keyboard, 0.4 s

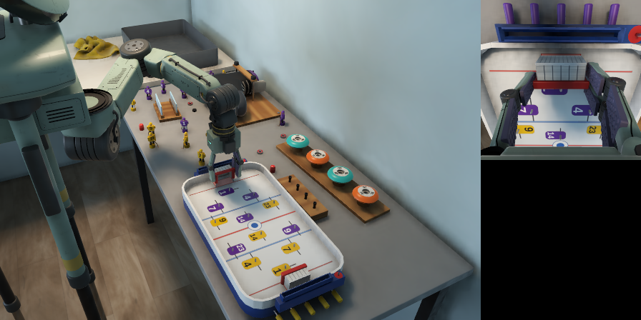R -47 763 993, 0 100 0, 90 0 44, 65. Base. Camera 1608, 0 59 81, 100 0 0

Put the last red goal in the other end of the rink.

> f4 e1 x9
